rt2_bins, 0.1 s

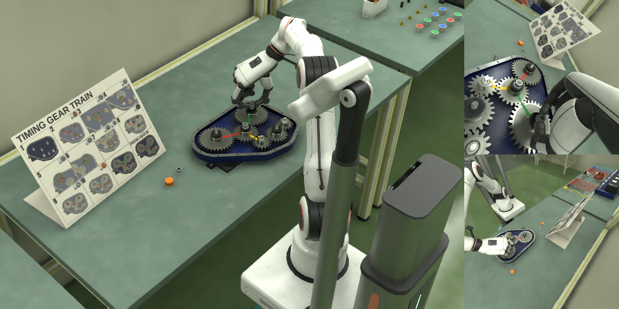R 573 -298 67, 2 2 -100, 50 87 3, 5, tips 25 47 155, 26 82 157, 9 63 90, -14 61 80, -32 59 73. Base. Camera -486 934 1322, 50 -54 -67, -73 -68 0

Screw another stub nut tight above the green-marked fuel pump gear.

0 128 128 128 128 128 119 255 128 128 128 128 128 128 128 128 128 128 128 128 128 128 128 128 128 128
